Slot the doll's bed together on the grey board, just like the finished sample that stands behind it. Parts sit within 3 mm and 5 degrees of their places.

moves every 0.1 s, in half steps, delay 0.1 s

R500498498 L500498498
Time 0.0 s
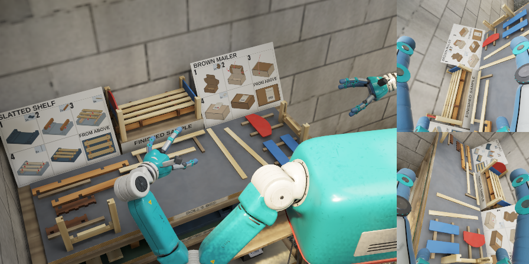C541 R620724552408539495498506600126t500427623i572500623m500572623r428500623e700761523 L474719485544523587586518451126t500573623i573500623m500427623r427500623e490762410

hold
R500496500 L500496500
Re500502506 Le494504500
Re498506510 Le490508502
Re498508512 Le490508502
Re498508514 L500496498e488508502
Re497508516 Le486510502
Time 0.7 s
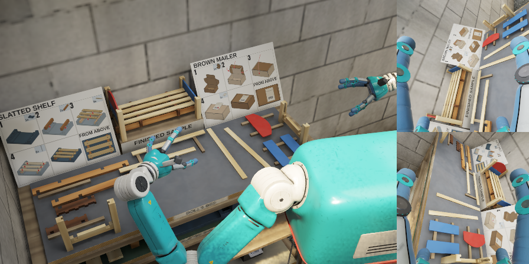C541 R620724552408538495498506600126t500427623i572500623m500572623r428500623e700762525 L474719485544523587586518451126t500573623i573500623m500427623r427500623e488763410

Re497510518 Le484510501
Re495510520 Le482510501
R500496498e495510520 Le482512503
Re495510522 Le480512503
Re495510522 Le480512503
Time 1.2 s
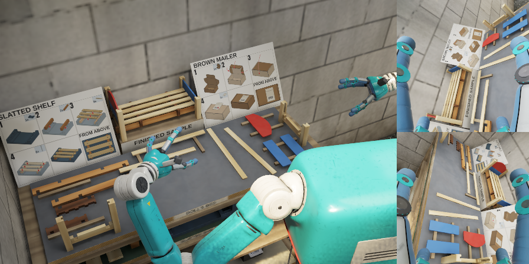C541 R620723552408539495497506600126t500427623i572500623m500572623r428500623e699764530 L474719485544523587586518451126t500573623i573500623m500427623r427500623e484766411

Re493510522 L498498498e480512503
R500496500e493510522 Le480512505
Re493510522 Le480512505
Re493508522 Le482512505
Re495508520 L500498500e482510505
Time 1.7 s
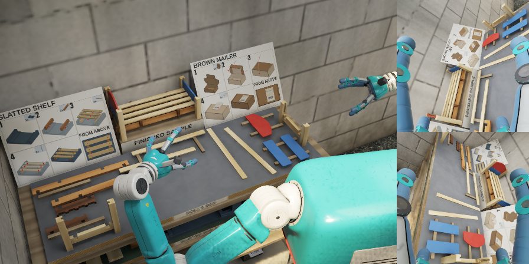C541 R620723552408538495497506600126t500427623i572500623m500572623r428500623e697767536 L474719485544523586586518451126t500573623i573500623m500427623r427500623e478769412

Re495508520 Le484510505
Re493508520 Le484510507
Re493508518 Le484510507
Re493508518 Le486508508
R502498500e491508516 L498498498e486508508
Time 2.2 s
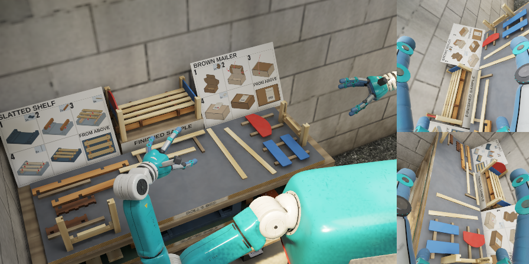C541 R620723552408538495497506600126t500427623i572500623m500572623r428500623e696769541 L474719485544523586586518451126t500573623i573500623m500427623r427500623e473771414

Re493506516 Le488508510
R500498500e494506514 Le490508510
Re494506512 Le492508508
R500498498e496504510 Le494506506
Re498504506 L500500500e496506506
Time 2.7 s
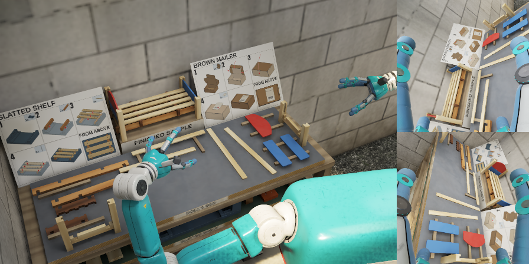C541 R620723552408538495497506600126t500427623i572500623m500572623r428500623e694770545 L474719485545523586585518451126t500573623i573500623m500427623r427500623e470773416

Re498504504 Le496506504
L500500498
R500500500e498504504 Le498504502
hold
hold
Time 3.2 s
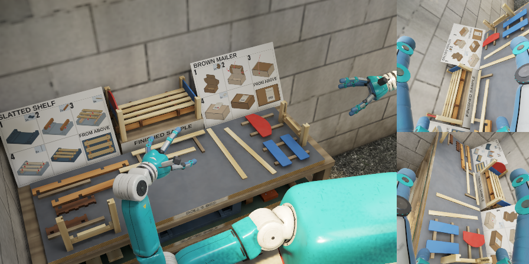C541 R620723552408538495497506600126t500427623i572500623m500572623r428500623e693771547 L474719485545523586585518451126t500573623i573500623m500427623r427500623e469774417

hold
hold
hold
R500500500500502500500 L502500502498498500500
R506500502498508496500 L510502510496496502500
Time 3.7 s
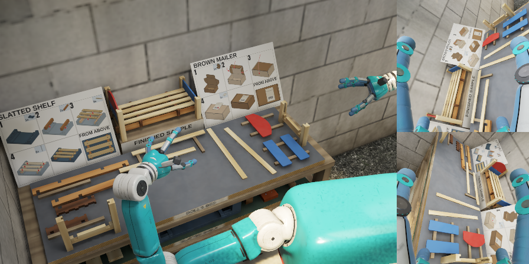C541 R620723552408538495497506600126t500427623i572500623m500572623r428500623e693771547 L474719485545523586585518451126t500573623i573500623m500427623r427500623e469774417

R512502506494516492500 L523506521490496502500
R518506515488528486500 L541512539482492503500
R523510523483538479500 L556518558476486505500
R531510529481546475500 L570522570470484505500
R533512531479552473500e550440488 L575524577468482507500
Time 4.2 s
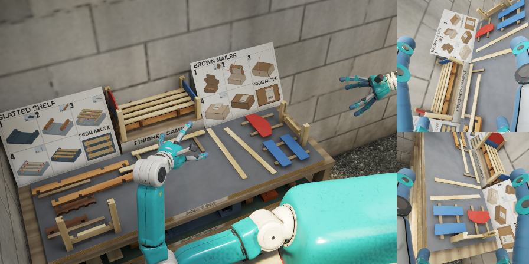C541 R625726557414550512523515596126t500427623i572500623m500572623r428500623e699766546 L484723496536538585589513456126t500573623i573500623m500427623r427500623e468770417

R533512533477556471500e557424482 L577526581466482507500
R535512533477556471500e547418480 L577526581466482507500
R533512533477556471500e537414475 L577526581466482507500
R533512533477556471500e533412471 L577526583466480507500
R533512533477554471500e517408471 L577526583466480505500
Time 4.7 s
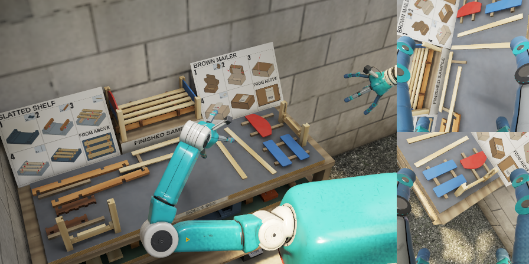C541 R634730567445575536572520567126t500427623i572500623m500572623r428500623e711746541 L505732518519566572595507469126t500573623i573500623m500427623r427500623e467745427

R533512535479552473500e501420476 L575526581466482505500
R529510533481550473500e489432482 L575526583466482507500
R525510527483544477500e480442485 L575524581468482507500
R519508519487532484500e484456487 L570522574470482505500
R514504512490520490500e488470492 L562520566474484505500
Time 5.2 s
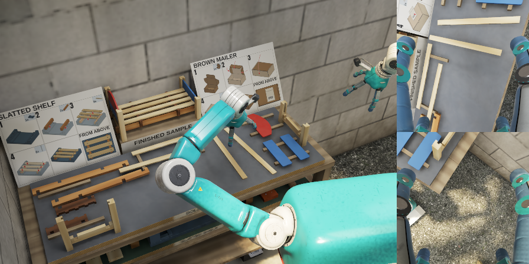C541 R643735575482591537597509525126t500427623i572500623m500572623r428500623e711726535 L526740541503587549599505485126t500573623i573500623m500427623r427500623e478718457

R506500506496510494500e494486496 L546514548482490505500
L529508529488494502500
R498496496 L512502512494496500500
hold
L502498498
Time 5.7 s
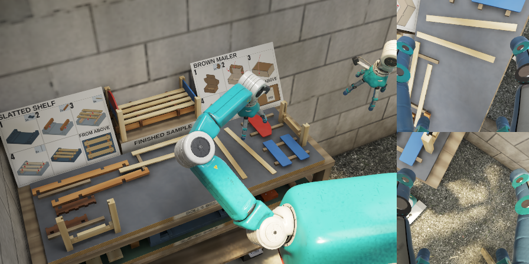C541 R644735577488593536598506518126t500427623i572500623m500572623r428500623e709721534 L534744550497593536600506493126t500573623i573500623m500427623r427500623e491710474

hold
hold
L500496498
L500494498
R502496496 L500492496
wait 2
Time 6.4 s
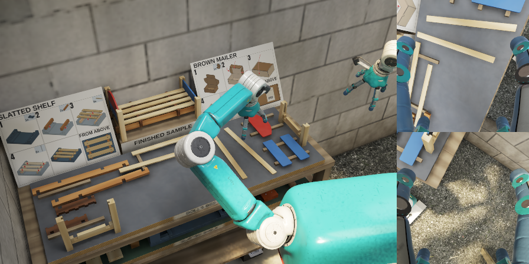C541 R644735577488593536598506518126t500427623i572500623m500572623r428500623e709721534 L535743550497593537600506492126t500573623i573500623m500427623r427500623e491710474

hold
hold
R500496498 B499500503
B498500509
B497500518
B496500526
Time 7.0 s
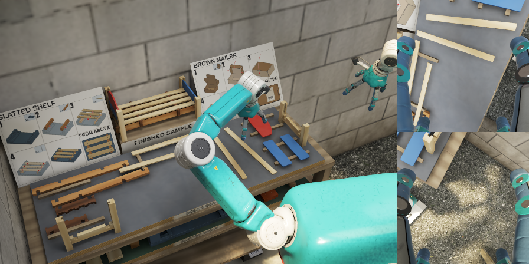C541 R643735577488593535598506519126t500427623i572500623m500572623r428500623e709721534 L533743548497593537600506494126t500573623i573500623m500427623r427500623e491710473

R498496496 L498496496 B494501533
R498498498 B492502539
B491503546
R500498500 L500498498 B491504554
R498498500 B490506562
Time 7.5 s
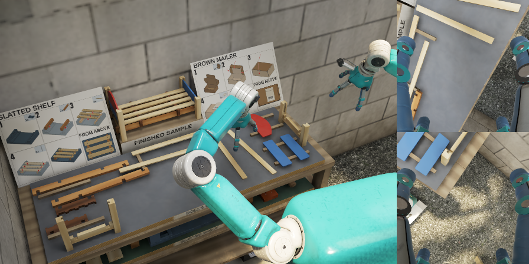C541 R628735576483593534595506532126t500427623i572500623m500572623r428500623e700721542 L523743534492593536600506506126t500573623i573500623m500427623r427500623e491710455

L498498498 B488507569
B487508577
R500496498 B486510584
L498500500 B485512590
B485514596
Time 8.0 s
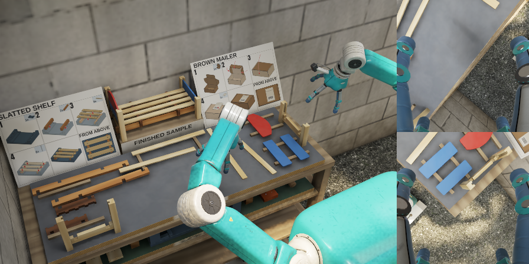C541 R603735571476593529586506551126t500427623i572500623m500572623r428500623e681721553 L510743507485593534596506528126t500573623i573500623m500427623r427500623e495710424

R500498500 B484516602
L500496498 B484518607
B484520611
R500498498 B485522613
B487524611
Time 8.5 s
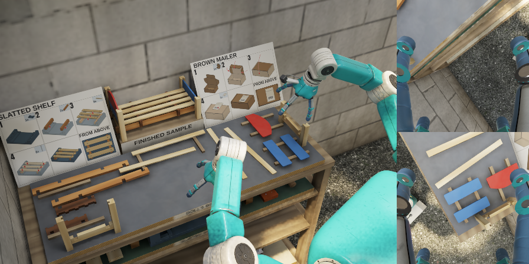C541 R573735556469593521568506574126t500427623i572500623m500572623r428500623e654721561 L503743468476593528584506554126t500573623i573500623m500427623r427500623e511710386

B488526612
L500498500 B489528612
B490531608
B490532604
B490534602
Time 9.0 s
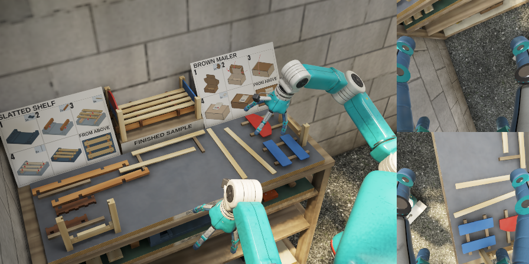C541 R547735534464593511543506590126t500427623i572500623m500572623r428500623e622721562 L505743429469593519564506576126t500573623i573500623m500427623r427500623e538710352

B490537598
B491539593
B491540589
B492543580
B493545571
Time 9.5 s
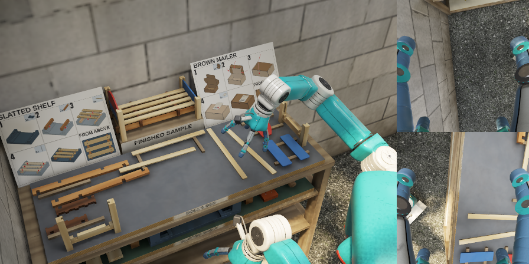C541 R529735510463593502519505598126t500427623i572500623m500572623r428500623e594721556 L514743398465593511543506590126t500573623i573500623m500427623r427500623e567710332

R502498500 B494546564
B495548550
L500498502 B495550536
R502496504 B496551527
R504496502 L502496502 B496552523
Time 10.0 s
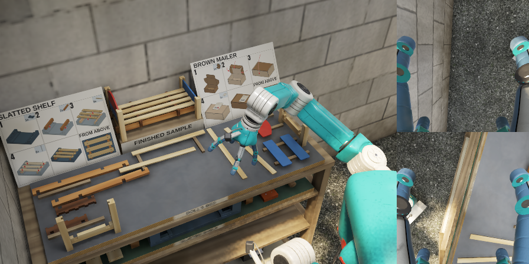C541 R520735494463593496504505600126t500427623i572500623m500572623r428500623e575721549 L522743381464593506529506595126t500573623i573500623m500427623r427500623e587710323

hold
R502498504 B503554501
B515554497
L496502498 B528554482
B539553479
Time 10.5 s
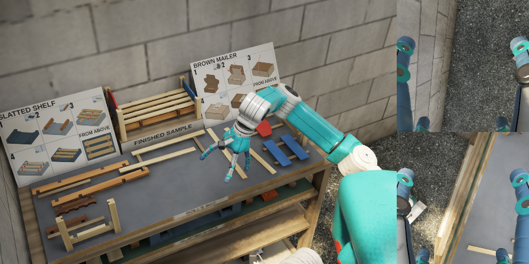C541 R511734485463592493496505600126t500427623i572500623m500572623r428500623e563721544 L523742373463593503521506598126t500573623i573500623m500427623r427500623e592710320

B548552478
L500496500 B555551478
R502498500 B558550478
R500498502 B558549478
B554548478
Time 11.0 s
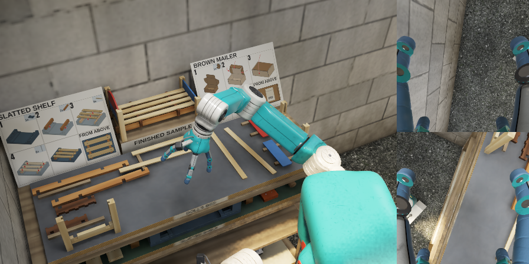C541 R481735486463593493496506600126t500427623i572500623m500572623r428500623e535721544 L492743373463593502521506598126t500573623i573500623m500427623r427500623e564710320

B548548478
B539547477
B526547477
B514547476
B504547473
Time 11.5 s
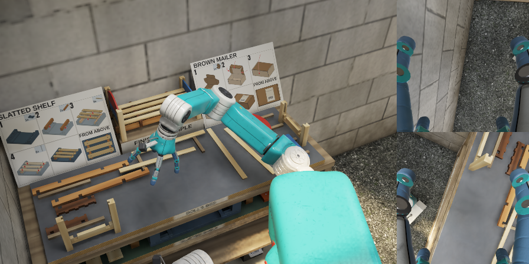C541 R459735485463593493495506600126t500427623i572500623m500572623r428500623e511721544 L471743373464593502521506598126t500573623i573500623m500427623r427500623e541710320

B502547467
B504545471
R496502498 L496500498 B507544463
L498500498 B509544445
B511543432
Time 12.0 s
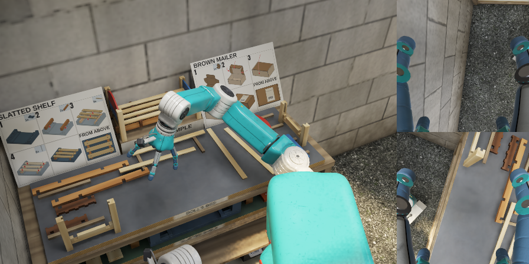C541 R458735491463593495501505600126t500427623i572500623m500572623r428500623e512721546 L463743378464593505526506596126t500573623i573500623m500427623r427500623e532710321

R506496504 L504496504 B514540423
L498500502500502500500 B516538415
R498500502 L496500502 B518536407
R504496502500502500500 L502496502 B520534402
B522530400
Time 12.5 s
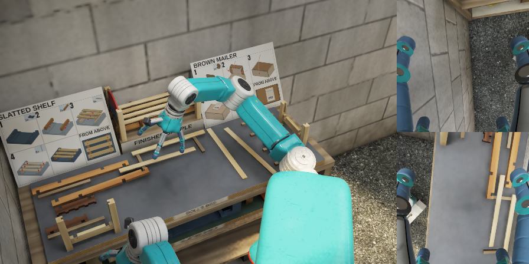C541 R463735511463593502519506598126t500427623i572500623m500572623r428500623e526721557 L448743400465593511544506590126t500573623i573500623m500427623r427500623e503710332

B524527395
R500500504 B526524391
L502498502 B527521389
B527517390
B527514391
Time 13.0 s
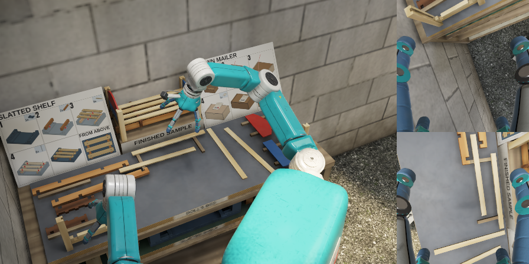C541 R479735543465593514549506587126t500427623i572500623m500572623r428500623e550721566 L430743442470593521570506572126t500573623i573500623m500427623r427500623e465710357

B528510392
B529507394
B529504395
B527501400
B526498412
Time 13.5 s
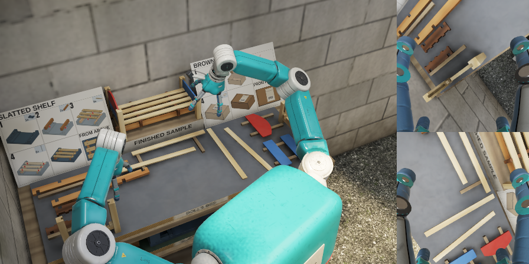C541 R503735569471593524573505568126t500427623i572500623m500572623r428500623e577721569 L425743487478593530588506547126t500573623i573500623m500427623r427500623e432710395

B525495429
R498498500 B523493443
L500498498 B520491455
B517489471
R498496498500498500500 L500496496 B513487485
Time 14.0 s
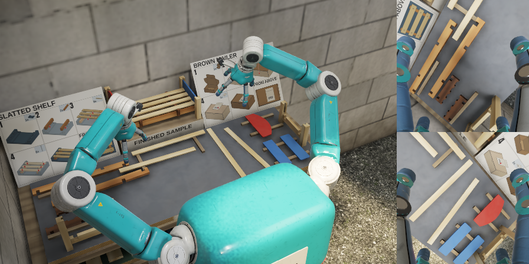C541 R528735583478593530589506546126t500427623i572500623m500572623r428500623e602721563 L432743525487593534597506522126t500573623i573500623m500427623r427500623e414710437

R496498498 L498498494500498500500 B509486495
L498496492 B505485499
hold
hold
hold
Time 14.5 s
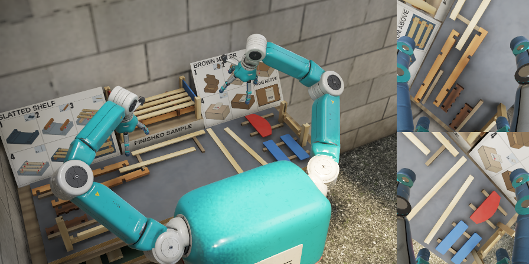C541 R530735587479593531590506544126t500427623i572500623m500572623r428500623e604721564 L432743531487593534598506520126t500573623i573500623m500427623r427500623e411710446

hold
hold
hold
R512506502500496498500e516498497 L486492490500492498500t500497500i496500500m500503500r503500500 B500500500
R528518507500492496500e534496491 L471486479502480496500t500488500i488500500m500512500r512500500
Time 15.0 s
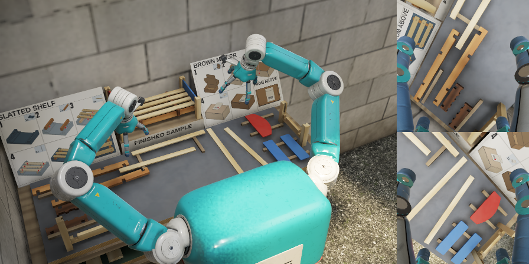C541 R530735587479593531589505545126t500427623i572500623m500572623r428500623e604721564 L431743530487593534598506521126t500573623i573500623m500427623r427500623e411710446

R550532514500486492500 L453478464504468496500t500488500i488500500m500512500r512500500
R567546518498478488500 L438478450504458494500t500490500i489500500m500511500r511500500
R581558525498474486500 L430492434504452492500t500493500i489500500m500511500r511500500
R589564527498472486500 L435514424502450492500t500494500i489500500m500511500r511500500
R593568529499470484500 L447540414500454492500t500495500i489500500m500511500r511500500
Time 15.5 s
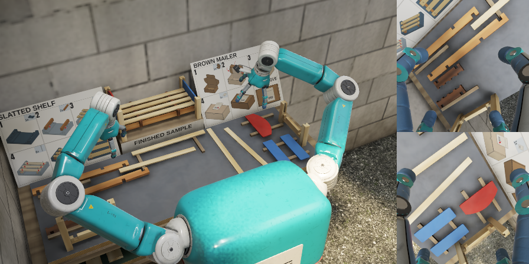C541 R547748592483595527580497560126t500427623i572500623m500572623r428500623e618726562 L416740517481593532584499554100t500557624i556500624m500444624r444500624e407712435

R593568529499470484500 L461562411494460490500t500495500i489500500m500511500r511500500
R591568529501470484500 L471578413488462486500t500493500i489500500m500511500r511500500
R593568529501470484500 L477588415485464481500t500492500i488500500m500512500r512500500
R593566529499470482500e555518466 L483592419483466477500t500491500i488500500m500512500r512500500
R589564527499472484500e545516470 L485592421481468475500t500491500i488500500m500512500r512500500
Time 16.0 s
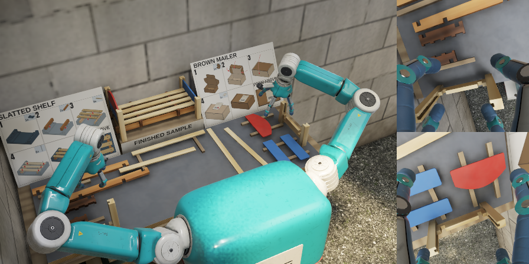C541 R572767601491597523559487580126t500427623i572500623m500572623r428500623e637735555 L406760494484597517558495581074t500548624i540500624m500460624r460500624e400725417

R583560525498474486500 L486586427481470477500t500491500i488500500m500512500r512500500
R573552523500476486500 L490572438485474481500t500488500i494500500m500506500r506500500
R553538518500482490500 L492552454488480486500t500487500i495500500m500506500r506500500
R534524511500490494500 L493534470492486492500t500492499i497500499m500503499r503500499
R518512505500496496500 L497516484496494496500t500492497i485500495m500516495r516500495
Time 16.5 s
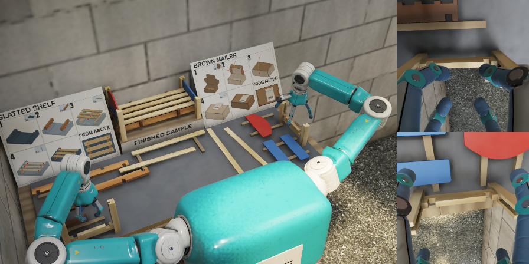C541 R591782607498598521538481590126t500427623i572500623m500572623r428500623e646739549 L403780477499600501536499593045t500531624i528500624m500472624r472500624e398737405

R506502500 Lt500496500i499500500m500501500r501500500
Lt500493498i491500497m500509497r509500497
L500498500t500500501i506500502m500494502r494500502
Lt500500501
Li506500502
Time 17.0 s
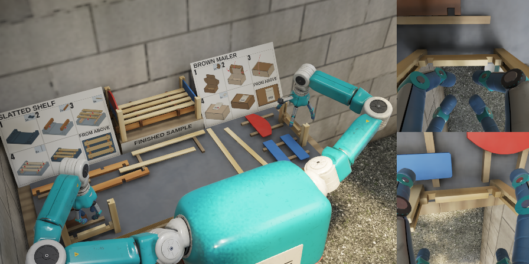C541 R592783607499598521537481591126t500427623i572500623m500572623r428500623e647739548 L402782476500600500535500594030t500524622i520500621m500480621r480500621e398738403

L500498500
L502500502
hold
L500498500
hold
hold
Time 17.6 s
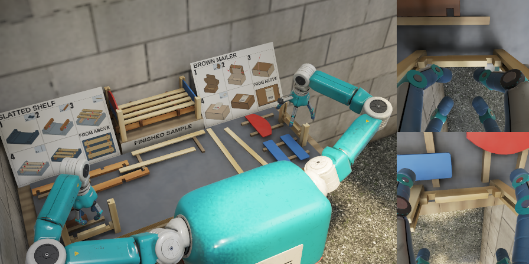C541 R592783607499598521538481591126t500427623i572500623m500572623r428500623e647739548 L403782477500600500535500594037t500525623i526500623m500475623r475500623e398738404

L498510498
L496522500500498500500
L496536500
L498546500
L498550498
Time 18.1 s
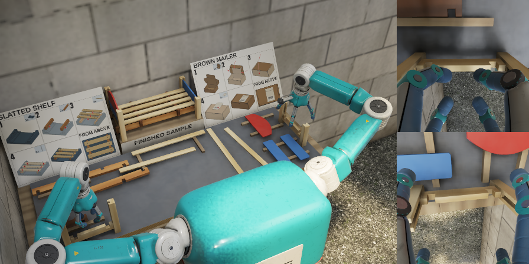C541 R592783607499598521537481591126t500427623i572500623m500572623r428500623e647739548 L402787477500600500534500594037t500525623i526500623m500475623r475500623e398738404

L500550498
L500544500
L500538500
L502526498
L502516498
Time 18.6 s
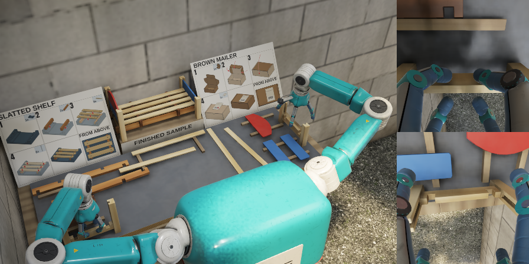C541 R592783607499598521537481591126t500427623i572500623m500572623r428500623e647739548 L401800477500600500534500594037t500525623i526500623m500475623r475500623e398739404

hold
L500500500
hold
hold
hold
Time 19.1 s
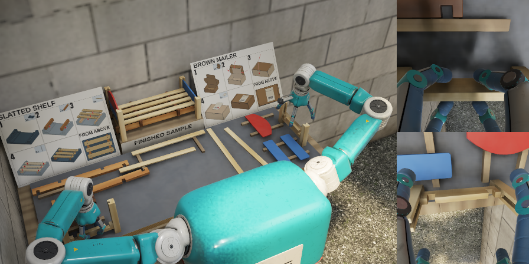C541 R592783607499598521538481591126t500427623i572500623m500572623r428500623e647739548 L401803477500600500534500594037t500525623i526500623m500475623r475500623e398739404

hold
hold
L500496498
hold
hold
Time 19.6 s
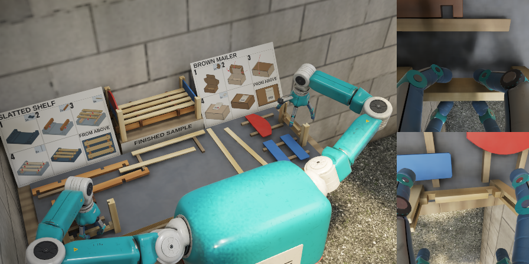C541 R592783607499598521538481591126t500427623i572500623m500572623r428500623e647739548 L401803477500600500534500594037t500525623i526500623m500475623r475500623e398739404

hold
Lt500494500i495500500m500505500r505500500
hold
Lt500494500i495500500m500505500r505500500
Lt500494500i494500500m500506500r506500500
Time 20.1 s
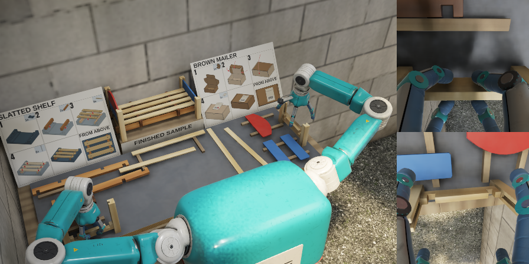C541 R592783607499598521538481591126t500427623i572500623m500572623r428500623e647739548 L401803477500600500534500594031t500521623i523500623m500477623r477500623e398739404

Lt500494500i495500500m500505500r505500500
Lt500494500i494500500m500506500r506500500
Lt500494500i494500500m500506500r506500500
Lt500500499i494500499m500501499r501500499
Lt500498499i498500499m500503499r503500499
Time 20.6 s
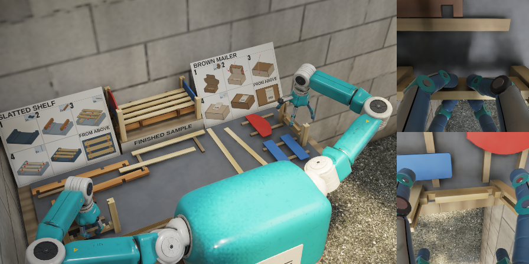C541 R592783607499598521538481591126t500427623i572500623m500572623r428500623e647739548 L401803477500600500534500594018t500515624i516500624m500483624r483500624e398739404

Lt500489494i487500493m500515492r515500492
Lt500481489i477500485m500526484r526500484
Lt500476485i470500478m500533477r533500477
Li471500479m500531478r531500478
Lt500478486m500530479
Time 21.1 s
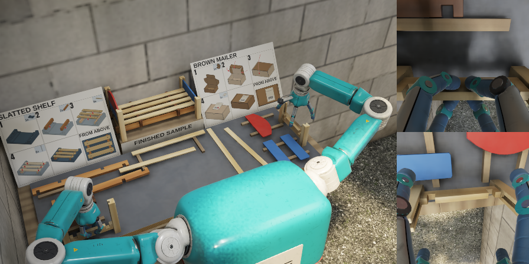C541 R592783607499598521538481591126t500427623i572500623m500572623r428500623e647739548 L401803477500600500534500594014t500513623i513500622m500485623r485500623e398739404

hold
hold
L500488498
L502478500500498500500
L508470506500490500500
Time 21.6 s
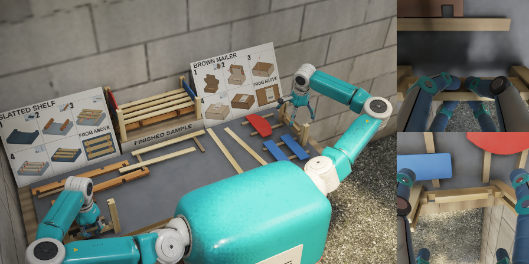C541 R592783607499598521538481591126t500427623i572500623m500572623r428500623e647739548 L401802477500600500534500594013t500512623i513500622m500485623r485500623e398739404

L515468517500480500500
L527472529500466500500
L539480539500454500500
L546488548500444500500
L550496552498436500500
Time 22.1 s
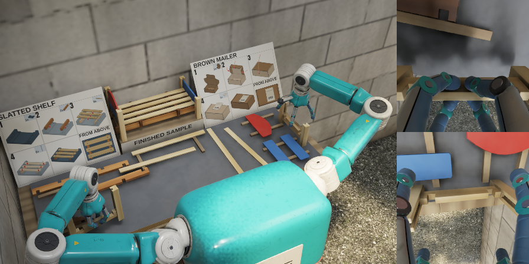C541 R592783607499598521538481591126t500427623i572500623m500572623r428500623e647739548 L407795483500600500510500600013t500512623i513500622m500485623r485500623e397734410

L552498554498434500500
L554496556500432500500
L552496556502432500500
L550496554500434500500e523466575
L550496554500434500500e527470575
